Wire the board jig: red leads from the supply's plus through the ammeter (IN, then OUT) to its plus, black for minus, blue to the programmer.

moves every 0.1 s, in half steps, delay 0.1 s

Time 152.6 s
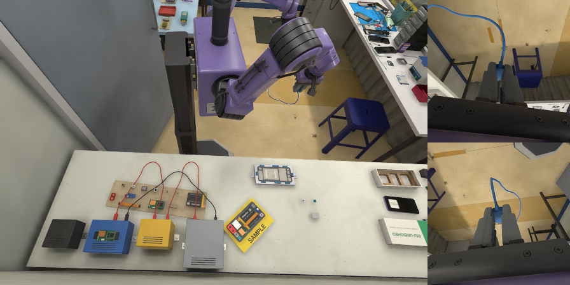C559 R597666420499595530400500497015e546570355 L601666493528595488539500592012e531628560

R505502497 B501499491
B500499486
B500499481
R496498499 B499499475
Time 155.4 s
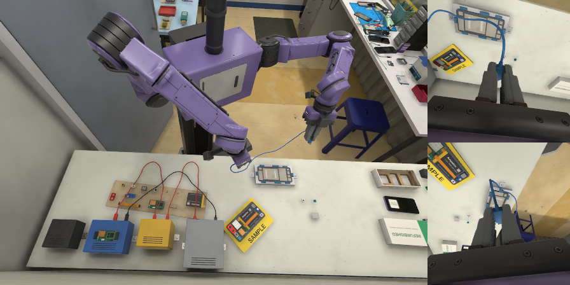C559 R524667330528595512462500592015e447570353 L593667352499595470600500496012e631628447

B498498409
B498498410
B499498412
B499498413
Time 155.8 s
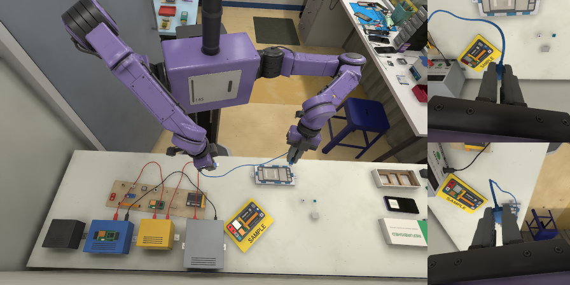C559 R498667326530595504486500599015e430570369 L570667330491595471596500471012e631628412

B499498416
B498498419
L501498502 B498498421
B498498424
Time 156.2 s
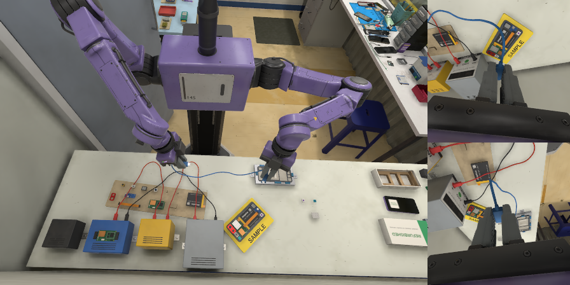C559 R474667328530595497510500599015e417570386 L545667315484595474586500449012e623628380

B499498426
B499498430
B499498434
B499498438
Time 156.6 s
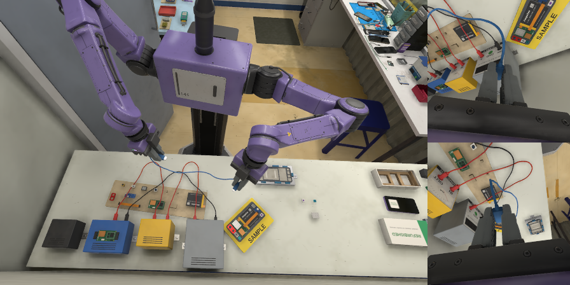C559 R453667335529595491531500595015e410570404 L520667307479595478574500432012e610628354

B499498441
B499498446
L502500501 B499497451
R502500499 B500497455
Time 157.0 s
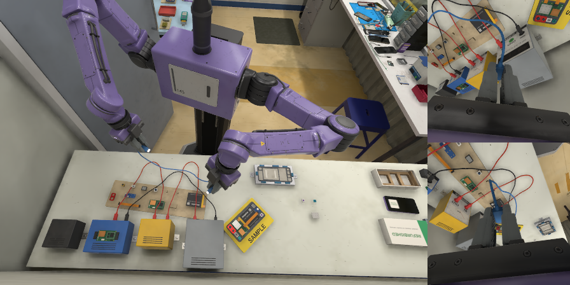C559 R439666343527595486546500589015e407570419 L500666305476595481561500421012e596628336

B500497460
B500497465
B499497471
B500497475
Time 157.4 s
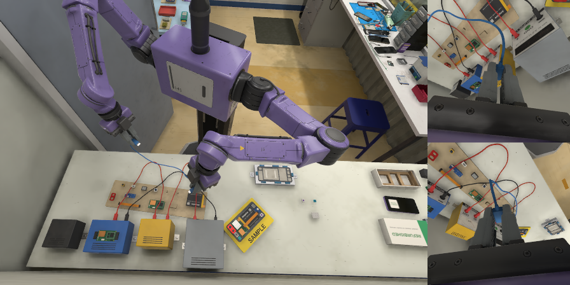C559 R430667350526595483555500583015e407570429 L486667305474595484552500415012e584628325

B500497480
B500497485
R499500498500498500500 L502500499500498500500 B500497491
B502497495
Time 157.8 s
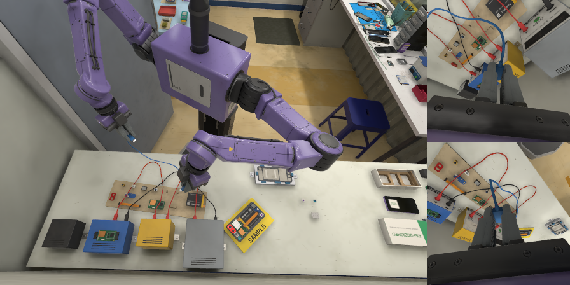C559 R426667354525595482560500580015e407570435 L480667306473595486548500412012e578628320

B510497499
B525498502
R497502495 B541498508
B551499516
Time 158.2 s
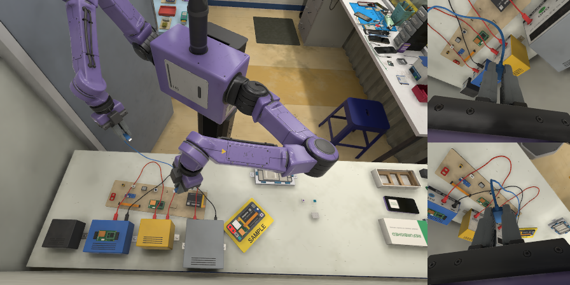C559 R421666353524595480562501579015e405570435 L474666303472595485546500411012e572628314

B552500516
B546500515
B532500513
hold
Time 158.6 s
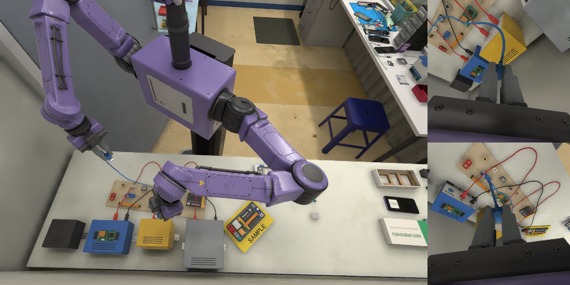C559 R409667333525595482561499579015e393570417 L462667284473595487546501411012e562628298

hold
hold
hold
hold
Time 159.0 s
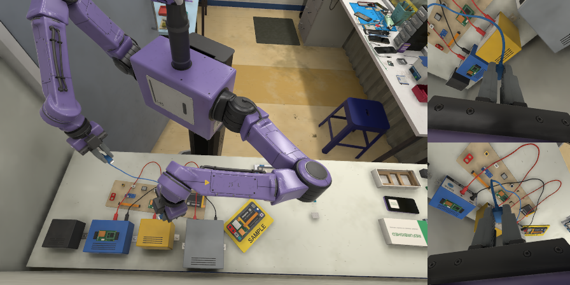C559 R411666332524595482559500581015e391570412 L466666284473595485549500413012e563628298

hold
hold
hold
hold
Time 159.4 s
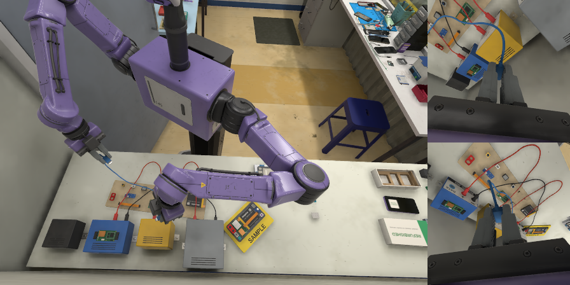C559 R410667331525595482559500580015e391570413 L464667284474595486548500412012e562628297

hold
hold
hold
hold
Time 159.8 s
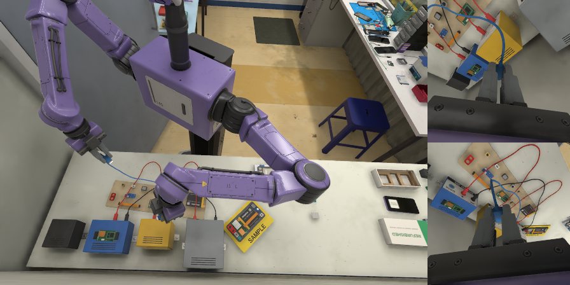C559 R410667331525595482559500580015e391570413 L465667284473595485548500412012e562628297

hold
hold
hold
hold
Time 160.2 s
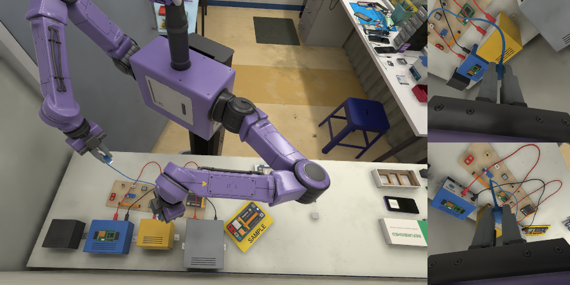C559 R410666331525595482559500580015e391570413 L465667284473595485548500412012e562628297

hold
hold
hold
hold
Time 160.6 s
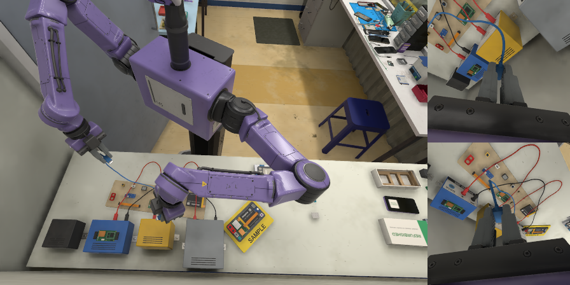C559 R410666331525595482559500580015e391570413 L465667284473595485548500412012e562628297

R492500500500504500500
R484502500500510500500
R468504503500520500500
R453508502500528500500 L499500502
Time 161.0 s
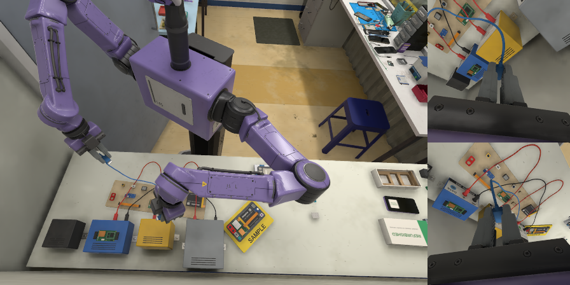C559 R409667331524595481562500579015e391570413 L465667284473595486548500412012e562628297

R441508504500536500500 L490500509500496500500
R433510504500540500500 L478502518500490500500
R429510505501544502500 L456504537500478500500
R425512506501544502500 L434506553500466500500
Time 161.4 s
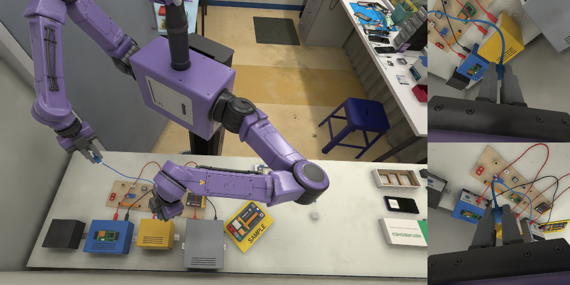C559 R400668332521595477575499566015e392570414 L463667285474595485551500414012e561627297

R424512504501544502500 L415508570500458500500e394462460
R424512504500544500500 L403510578500452500500
R424510504500544500500 L399512585500450500500
R425510506500544500500 L397512586500448500500
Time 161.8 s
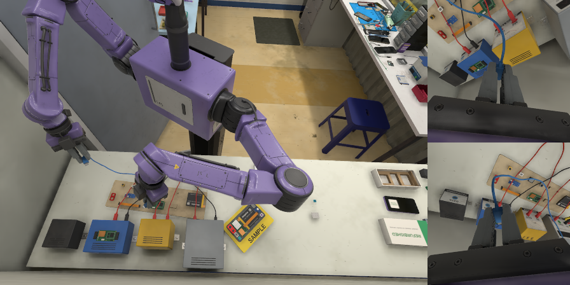C559 R389670332515595473589499546015e393569415 L450668295478595479568500427012e547622291

R425510506500544500500 L399510587501448502500e341434503
R427510507501544502500 L399510587501446502500e339438519
R427512505499546502500 L399510587501446502500e339446533
R429512505501544502500 L397512588501446502500e341450547
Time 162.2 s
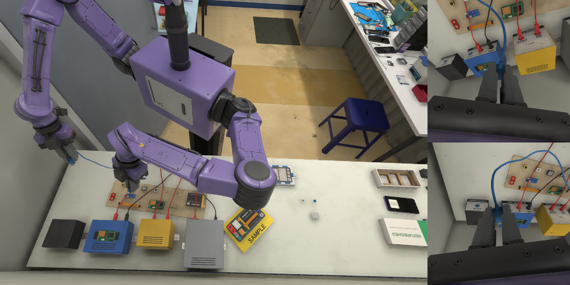C559 R377672333508595471597499524015e394569413 L434670309485595474586500449012e523611290

R433520497500540500500 L397510588501448502500e345456563
R441528489500534500500 L397512588501448502500e352464575
R457546472500526500500 L400514583500450500500e363476583
R472564456 L404520574501452502500e375490583
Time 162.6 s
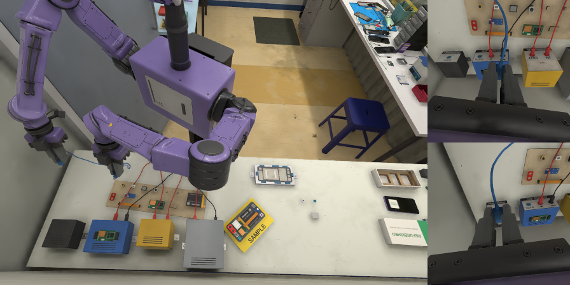C559 R367675332501595470600499503015e394570409 L418672322493595471597499475012e498604298

R486578440 L414534548501462502500e396512567
R493588429498504501500 L427552520501472502500e419530547
R497592426 L441570489e443548520
R498594424 L454580467e461556502
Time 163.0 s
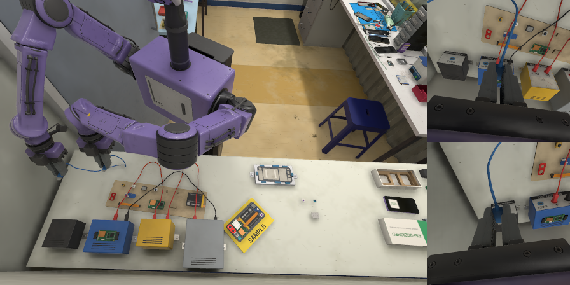C559 R364687323500595470600499498015e390576397 L405677329499595470600499495012e480604309

R499590428 L465572464e476552494
R500584432 L477556469e486540493
R502568446 L487534481e493526496
R502550460 L495516489
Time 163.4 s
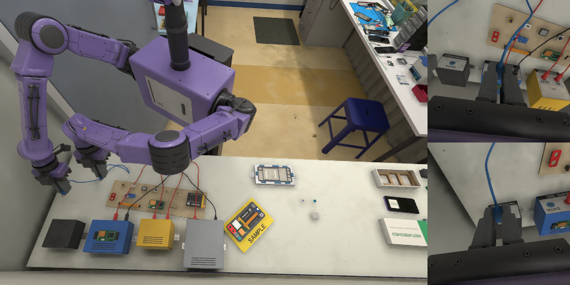C559 R363701312500595470600499497015e386586384 L399688324500595470600500497012e474612310

R502528477
hold
hold
hold
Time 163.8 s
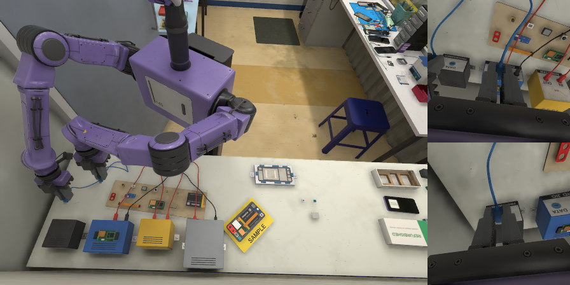C559 R364705308499595469600500497015e386592379 L399689323499595470600500497012e474613309

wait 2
R500510494
R501522487
R500542475
R498556463
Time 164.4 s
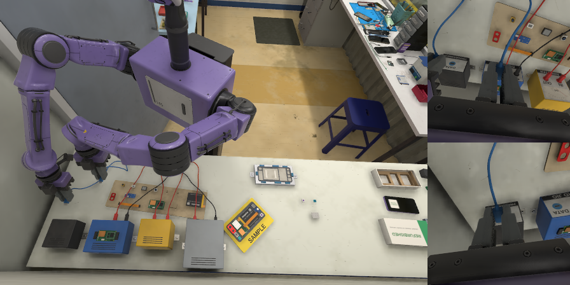C559 R364707307500595469600500497015e385593378 L399689323499595470600500497012e474613309

R499568459 L500500500
R499568457
R500556463
R499538467
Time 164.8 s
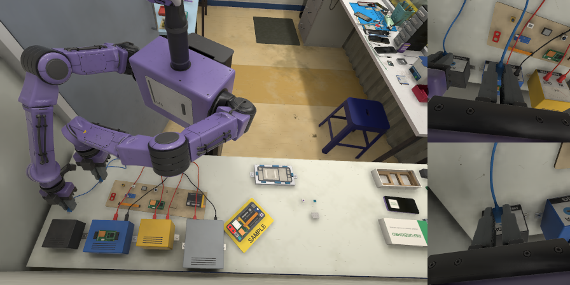C559 R364717301500595470600499497015e384602372 L399689323499595470600500497012e474613309

R499522473
R500510477
R499504482
R501500487
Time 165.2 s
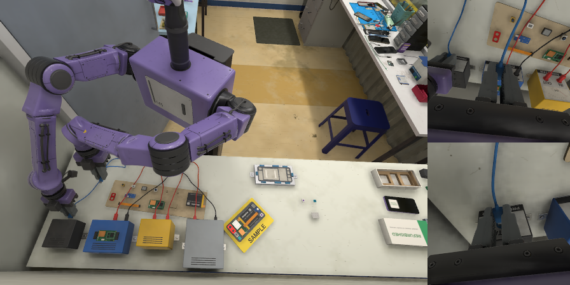C559 R364721297500595469600500497015e385608368 L399689323499595470600500497012e474613309

R499500490
hold
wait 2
R499500490
R498500486
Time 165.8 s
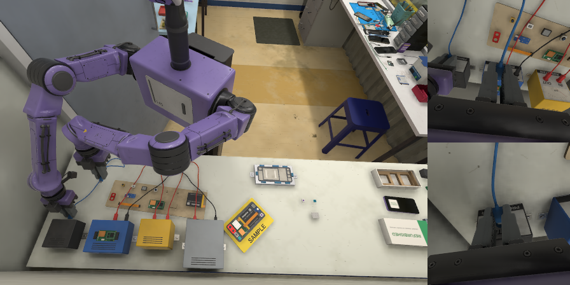C559 R363721296500595470600500497015e385609367 L399689324499595470600500497012e474613309

R499502480496500501500
R499502473
R498502469494500502500
R498502463
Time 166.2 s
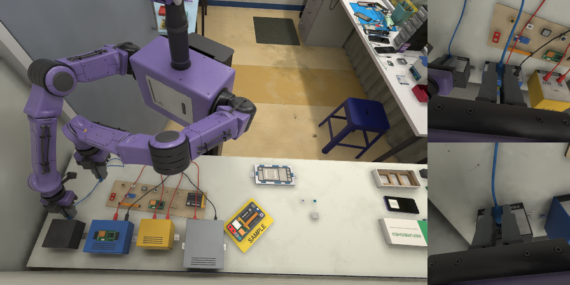C559 R363721296499595470600500497015e385610367 L399689324499595470600500497012e474613309

R498502463494500500500
R499504465492500500500
R498504463
L499504490502498499500
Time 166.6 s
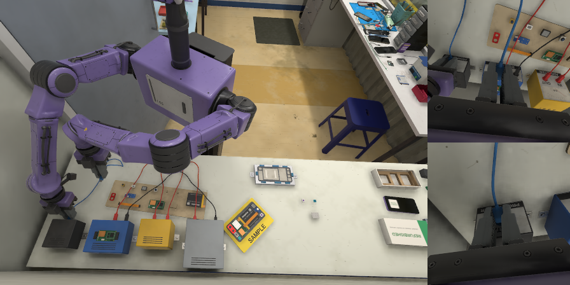C559 R363721295499595470600500497015e385611366 L399689325499595469600500497012e474613309

hold
hold
hold
R500502469494500502500
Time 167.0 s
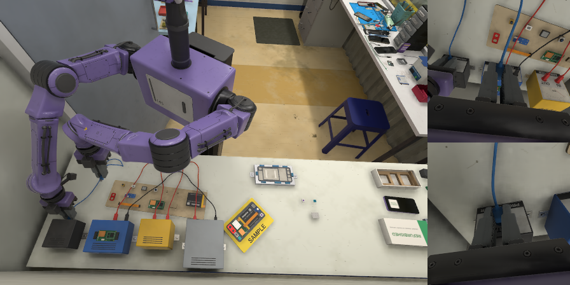C559 R363721295499595470600500497015e385611366 L399689325499595470600500498012e474613309

R500502475
R500502484496500501500
R500502492
R499502498498500501500 L498502492
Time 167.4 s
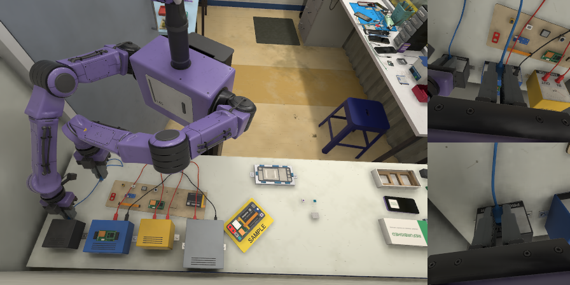C559 R363721294499595470600500497015e386611366 L399689324500595470600500498012e474613309

R501502502500500500500 L498502494
R501502502
R499502502 L500500500500502500500
L498500501
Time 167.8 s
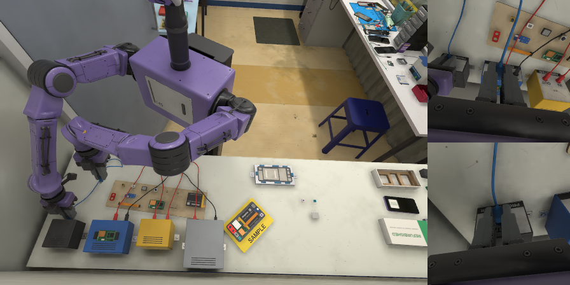C559 R363721294499595470600500497015e386609366 L399689323500595470600500498012e474613309

hold
hold
R499502504
hold
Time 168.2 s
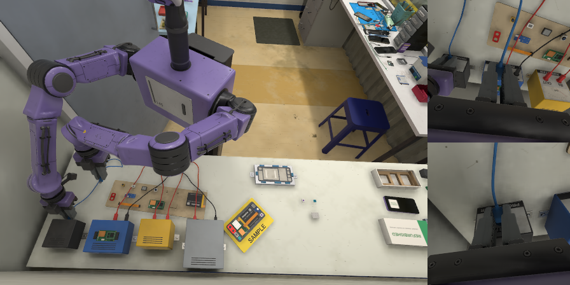C559 R363721295499595469600500497015e385609367 L399689323499595470600500497012e474613310

R499502504
R499502504502500499515 L501500502
hold
R499502504 L502500499
R500498500
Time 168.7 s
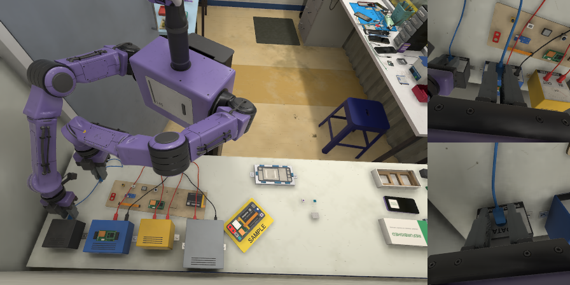C559 R363722295499595469600500497030e385610367 L399689323499595470600500497012e474613310

hold
R502492501
R500482508 L499500498
R499466519 L494508493
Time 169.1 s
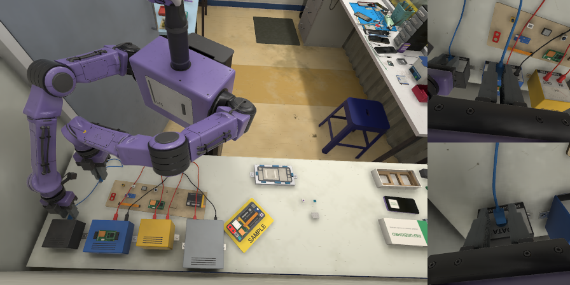C559 R363721295499595470600500497030e385609367 L399689323499595470600500497012e474613309

R497450526 L485518483
R487436535 L474538466e485538498
R474426536 L461554448e479556499
R459422538 L452568436e476570502
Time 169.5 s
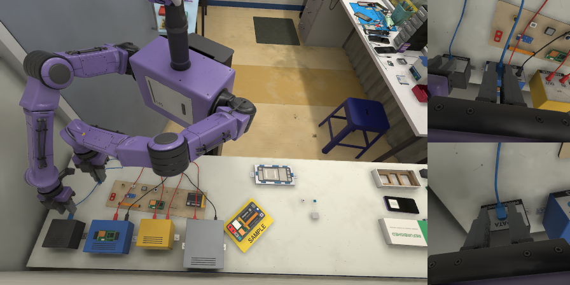C559 R363715298499595469600500497030e385603370 L397691321500595470600500497012e473615309

R447428535 L449570433
R450440528 L455560442
R460456521 L467546455
R476474513 L480526472
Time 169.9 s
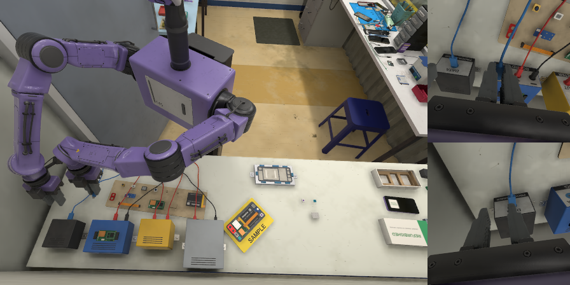C559 R356704304499595469600500497030e382595378 L390702311500596471600499497012e469626310

hold
hold
hold
L500500500
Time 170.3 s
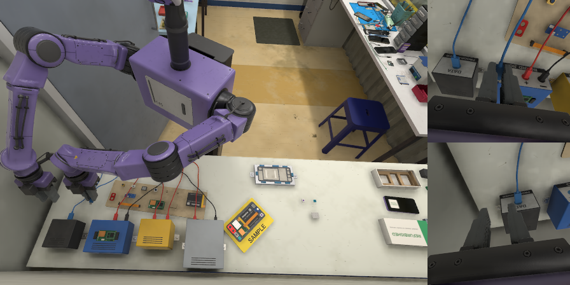C559 R353700305499595470600500497030e381594380 L388705308499595470600500497012e467629312

hold
L502502499
L501512496
L501526489
L503548479
L508566469e504538493
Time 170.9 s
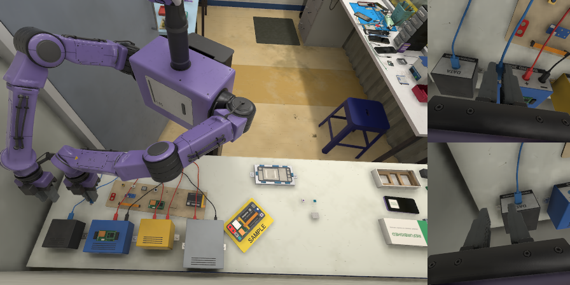C559 R353700305499595470600500497030e381594380 L388706307499595470600500497012e467630312

L525570462e518540476
L540564458
L547546458
L543530459
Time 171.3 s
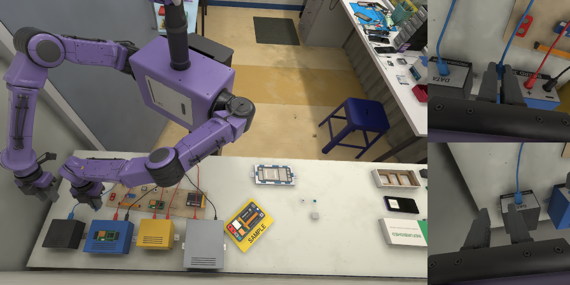C559 R353700305499595470600500497030e381594380 L390716302499595470600500497012e469635309

L528516466
L514508469
L504504478
L502500483
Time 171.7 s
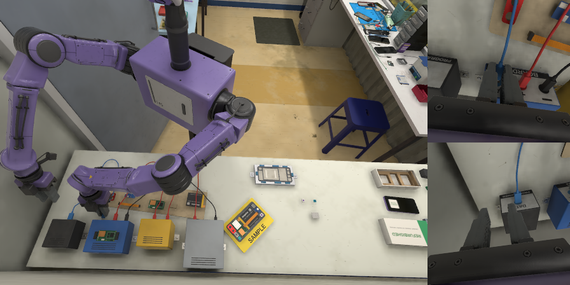C559 R353700305499595470600500497030e381594380 L396720296499595470600500497012e473636305

hold
R500500500
hold
hold
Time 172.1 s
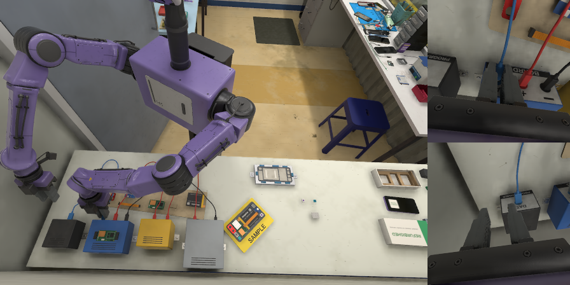C559 R353700306499595470600500497030e381594380 L396721295499596471600500497012e474636305

L500500485
L501500481496498501500
L499500473494498500500
L499502465492500500500
L498502461492500500500
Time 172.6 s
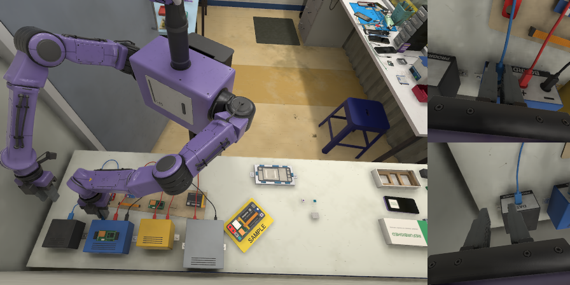C559 R353700306499595470600500497030e381594380 L396721295499596471600500497012e474636305

L498502463492500500500
hold
L498502463
hold
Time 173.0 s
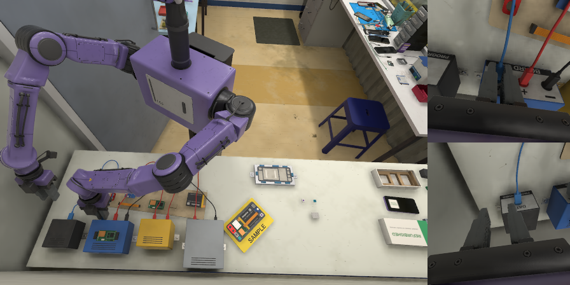C559 R353700307499595469600500497030e381594380 L396721294500595470600500497012e473636305

L498502463
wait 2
L498502469
L500502475494500502500
L500502484496500501500e501500498
L500500492e501500498
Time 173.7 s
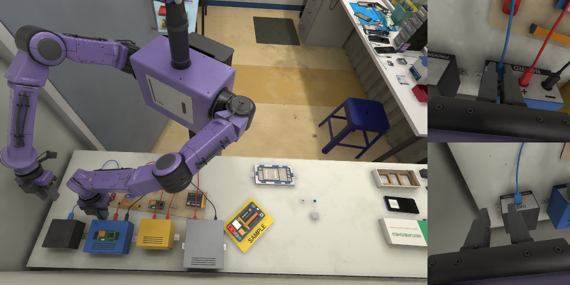C559 R353700306499595469600500497030e381594380 L396721294500595470600499497012e473636305

L499500498498498501500e501502498
L501500502500498500500
L501500504
hold
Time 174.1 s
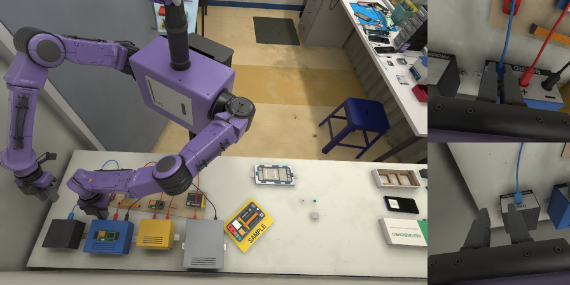C559 R353700305499595470600500497030e381594380 L396721294499595470600500497012e474636305

R501498502 L499500504500500500500
hold
hold
hold
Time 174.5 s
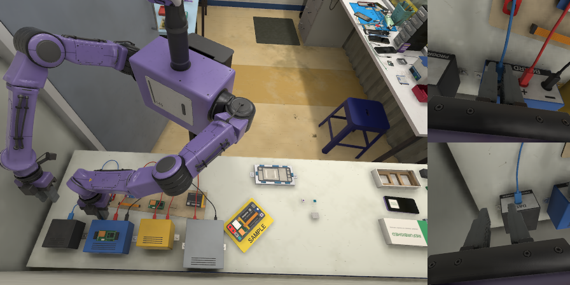C559 R353700305499595470600500497030e381594380 L396721294499595470600500497012e473636305

L499500504500500500515
R500500500 L501500504
hold
hold
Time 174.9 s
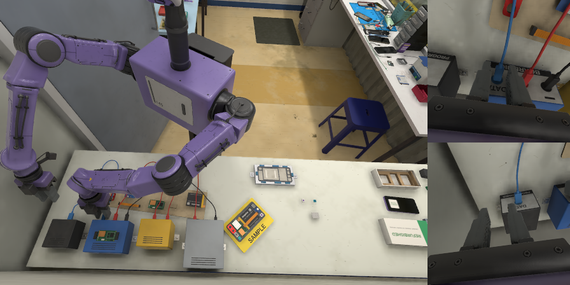C559 R353700306499595470600500497030e381594380 L396721295499595470600500497027e473636305

L500498500
L501494504
L500484508
L500468516
